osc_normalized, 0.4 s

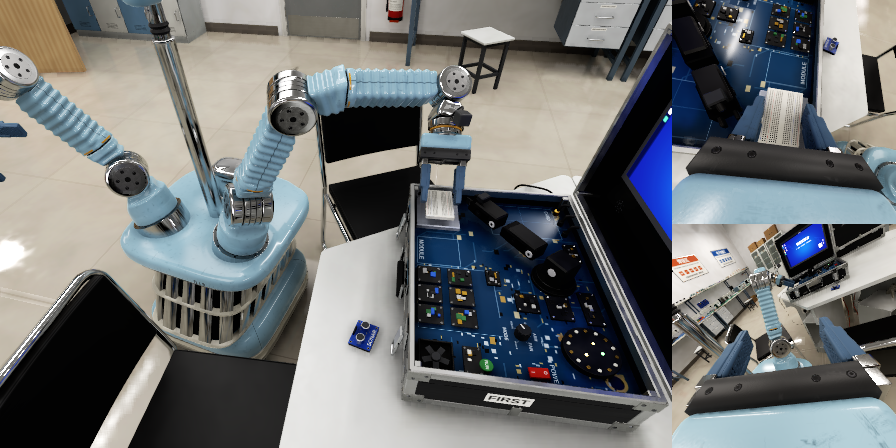R 359 -67 234, -40 91 -7, 88 37 -29, 94. L 73 683 114, 73 17 -67, 22 -98 0, 53. Camera 695 712 602, -67 -28 -68, -36 93 -2

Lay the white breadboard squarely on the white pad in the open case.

[-0.001, -0.003, 0.000, 0.000, 0.000, 0.000, -1.00, -0.006, 0.003, -0.076, 0.000, 0.000, 0.000, 0.03]
